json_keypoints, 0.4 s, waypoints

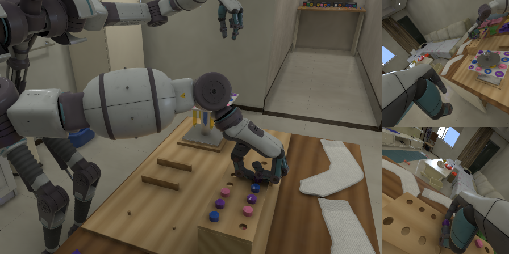R 984 -159 127, 3 0 -100, 100 7 3, 7, tips 24 37 134, 27 75 136, 9 54 92. L 672 483 347, 1 0 -100, -91 42 -1, 17, tips 22 -32 153, 23 -85 155, 9 -54 93. Base. Camera 1095 -751 571, -39 80 -45, 90 44 -1
{"right": {"points": [980.1, -159.0, 247.0, 970.0, -160.2, 126.6, 997.1, -158.2, 127.4], "thumb": [24.3, 36.9, 133.8], "index": [26.8, 75.0, 135.8], "middle": [8.9, 53.9, 92.5]}, "left": {"points": [671.2, 482.8, 466.5, 655.0, 490.7, 346.4, 688.9, 474.9, 346.6], "thumb": [21.6, -31.8, 153.3], "index": [22.7, -85.0, 155.3], "middle": [8.8, -54.2, 92.5]}, "base": [0.0, 0.0, 0.000]}

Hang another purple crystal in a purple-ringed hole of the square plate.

{"right": {"points": [980.2, -159.0, 260.3, 973.7, -160.0, 140.0, 993.6, -158.5, 140.6], "thumb": [24.3, 44.3, 130.7], "index": [27.7, 67.6, 132.8], "middle": [9.0, 53.8, 86.1]}, "left": {"points": [671.6, 482.8, 466.3, 655.7, 490.5, 346.2, 689.0, 475.0, 346.4], "thumb": [21.7, -31.9, 153.3], "index": [22.7, -84.9, 155.2], "middle": [8.8, -54.3, 92.7]}, "base": [0.1, 0.0, 0.000]}
